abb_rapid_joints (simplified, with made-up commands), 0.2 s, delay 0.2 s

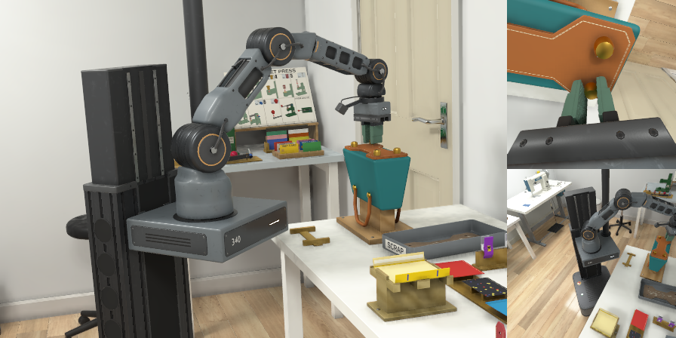R joints -65 37 74 0 70 -4, 289 494 242, 0 0 -100, -93 36 0, 17. Torso joints 502. Base. Camera 1114 -1377 543, -54 82 -18, 84 54 -6
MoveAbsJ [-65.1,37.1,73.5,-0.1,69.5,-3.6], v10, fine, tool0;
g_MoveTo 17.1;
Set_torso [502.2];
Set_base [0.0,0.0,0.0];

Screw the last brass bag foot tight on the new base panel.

MoveAbsJ [-65.2,37.0,73.7,-0.4,69.0,51.9], v10, fine, tool0;
g_MoveTo 0.0;
Set_base [0.2,0.0,0.0];
